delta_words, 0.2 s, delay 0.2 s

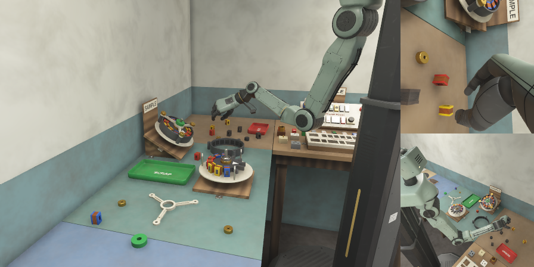R 100 422 1518, -29 74 61, -93 -7 -36, 20, tips 19 29 149, 20 83 151, 8 53 90, -13 48 80. Base. Camera 512, 0 32 95, 100 0 0

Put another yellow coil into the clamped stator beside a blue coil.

R right 12 up 2 away 32 tipnear 8 cw 15 close 1t500499500i500500500m500500500r500500500 B500500500
